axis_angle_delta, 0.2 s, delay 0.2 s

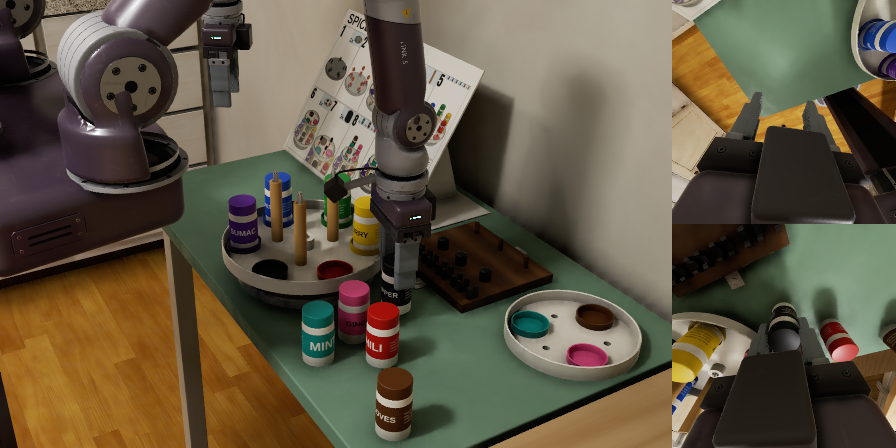R 403 -255 77, 0 0 -100, -31 -95 0, 41. L 411 197 200, 1 0 -100, -67 -74 0, 60. Base. Camera -275 -1000 704, 53 69 -48, 79 -61 0

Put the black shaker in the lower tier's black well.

right position: -2.0 2.3 6.2; rotation: 0.11 0.99 -0.03 0.1; gripper: 3.5
left position: 0.0 0.0 0.0
base: 0.0 0.0 0.0
